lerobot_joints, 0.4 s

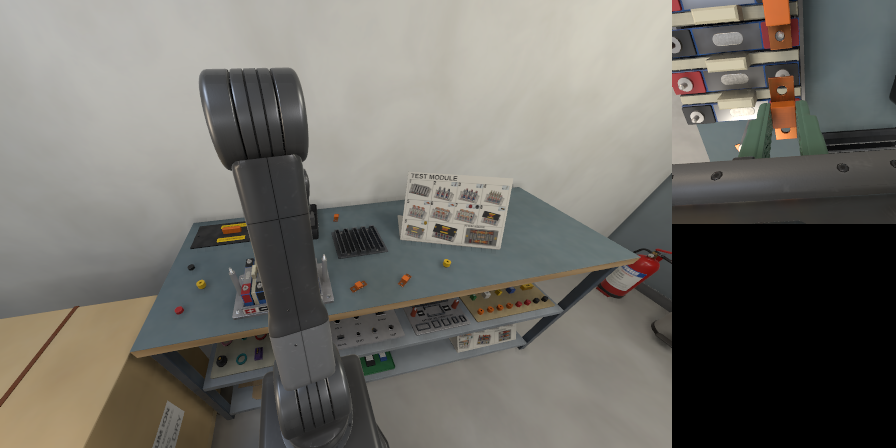R joints -7 26 96 0 59 -84, 490 -12 165, 0 0 -100, 100 1 0, 21. Torso joints 530. Base. Head -11 38. Camera -84 -16 684, 77 -15 -62, -19 -98 0
{"j1.pos": -6.9, "j2.pos": 25.7, "j3.pos": 95.5, "j4.pos": 0.3, "j5.pos": 58.5, "j6.pos": -83.9, "grip.pos": 19, "t1.pos": 529.6, "forward.pos": 0.0, "left.pos": 0.0, "turn_left.pos": 0.0, "pan.pos": -11.0, "tilt.pos": 37.9}

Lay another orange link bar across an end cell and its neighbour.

{"j1.pos": -6.8, "j2.pos": 26.1, "j3.pos": 95.8, "j4.pos": 0.3, "j5.pos": 57.8, "j6.pos": -84.0, "grip.pos": 14, "t1.pos": 529.5, "forward.pos": 0.0, "left.pos": -0.2, "turn_left.pos": 0.0, "pan.pos": -11.0, "tilt.pos": 37.9}
